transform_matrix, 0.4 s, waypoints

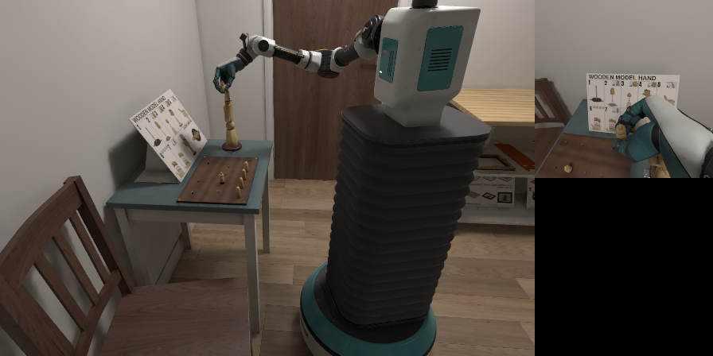R 538 -435 1041, 24 58 -78, 92 -39 0, 11, tips 15 32 124, 24 57 125, 6 59 125, -10 42 56, -22 42 51. Base. Camera 537 874 1366, -11 -86 -50, -99 14 -2
matrix: 0.305 0.921 0.243 0.538 0.716 -0.390 0.580 -0.435 0.629 -0.003 -0.778 1.041; gripper: 0.011; thumb: 0.015 0.032 0.124; index: 0.024 0.057 0.125; middle: 0.006 0.059 0.125; ring: -0.010 0.042 0.056; little: -0.022 0.042 0.051
base: 0.000 0.000 0.000

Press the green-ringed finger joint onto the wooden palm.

matrix: 0.312 0.918 0.245 0.526 0.727 -0.397 0.561 -0.585 0.612 0.003 -0.791 1.040; gripper: 0.000; thumb: 0.017 0.049 0.119; index: 0.022 0.050 0.123; middle: 0.005 0.051 0.122; ring: -0.011 0.042 0.056; little: -0.021 0.041 0.051
